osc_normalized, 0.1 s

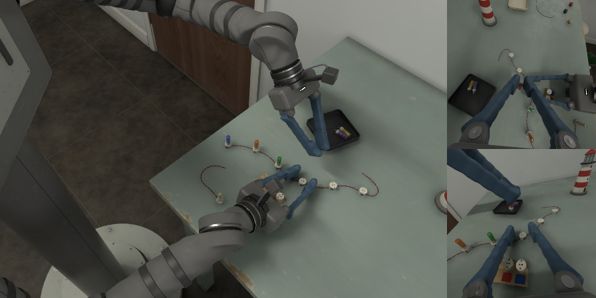R 618 57 823, 68 68 -29, 71 -71 0, 32. L 643 92 896, 44 -46 -77, -70 -71 2, 8. Camera 479 -395 1572, -4 57 -82, 100 5 -2

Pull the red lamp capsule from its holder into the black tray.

[0.000, -0.003, 0.003, 0.000, 0.000, 0.000, 0.49, 0.049, 0.074, -0.033, 0.082, 0.066, -0.001, 0.91]
